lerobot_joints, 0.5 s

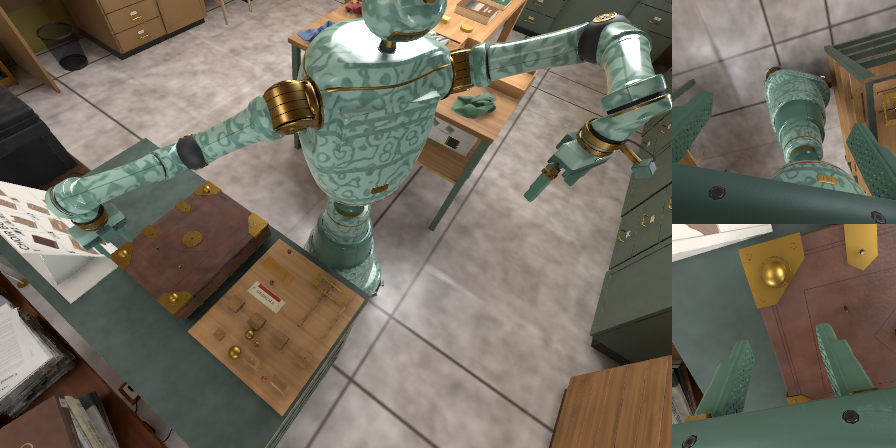R joints -34 44 78 75 93 -131 136, 27 -744 185, 0 -1 -100, -47 88 -1, 52. L joints 134 35 -113 91 161 -114 88, 444 194 508, 0 0 -100, 0 -100 0, 110. Torso joints 488. Base. Camera 638 -447 1008, -46 29 -84, 41 91 8
{"right_j1.pos": -33.9, "right_j2.pos": 43.9, "right_j3.pos": 77.8, "right_j4.pos": 74.7, "right_j5.pos": 93.3, "right_j6.pos": -131.2, "right_j7.pos": 136.4, "right_grip.pos": 48, "left_j1.pos": 134.2, "left_j2.pos": 35.0, "left_j3.pos": -112.8, "left_j4.pos": 91.0, "left_j5.pos": 161.0, "left_j6.pos": -113.9, "left_j7.pos": 87.6, "left_grip.pos": 100, "t1.pos": 487.7, "forward.pos": 0.0, "left.pos": 0.0, "turn_left.pos": 0.0}

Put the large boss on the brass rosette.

{"right_j1.pos": -26.2, "right_j2.pos": 42.0, "right_j3.pos": 62.2, "right_j4.pos": 88.4, "right_j5.pos": 96.7, "right_j6.pos": -135.1, "right_j7.pos": 111.3, "right_grip.pos": 48, "left_j1.pos": 134.2, "left_j2.pos": 35.0, "left_j3.pos": -112.8, "left_j4.pos": 90.9, "left_j5.pos": 161.1, "left_j6.pos": -114.0, "left_j7.pos": 87.6, "left_grip.pos": 100, "t1.pos": 487.3, "forward.pos": 0.0, "left.pos": 0.0, "turn_left.pos": 0.0}
